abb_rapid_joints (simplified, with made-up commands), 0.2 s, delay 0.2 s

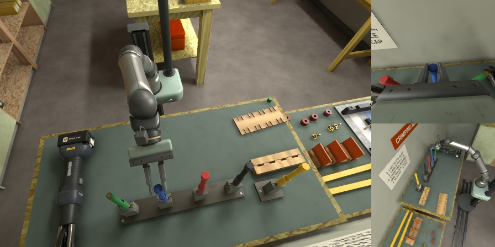R joints 11 37 27 42 -24 46 9, 823 -2 1412, 85 1 -53, 0 -100 -1, 22. Torso joints 578. Base. Camera 958 38 1938, -51 12 -85, 21 98 1
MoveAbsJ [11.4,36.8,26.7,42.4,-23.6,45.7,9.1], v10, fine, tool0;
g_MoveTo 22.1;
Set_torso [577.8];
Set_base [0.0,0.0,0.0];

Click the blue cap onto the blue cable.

MoveAbsJ [11.9,36.0,26.5,45.3,-23.6,43.7,9.8], v60, fine, tool0;
g_MoveTo 16.6;
